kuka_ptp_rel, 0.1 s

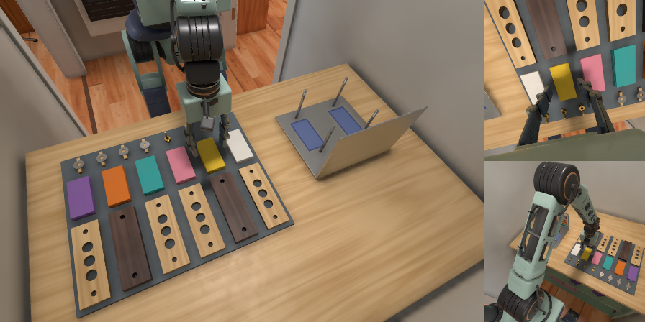R joints 2 40 -7 111 9 29 -14, 488 -60 71, 1 -1 -100, -1 -100 1, 62. Torso joints 411. Base. Camera 863 -169 605, -47 26 -84, 41 91 5

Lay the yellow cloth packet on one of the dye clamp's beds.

PTP_REL {A1 0.44, A2 0.79, A3 0.41, A4 -0.07, A5 0.34, A6 -0.69, A7 -0.17}
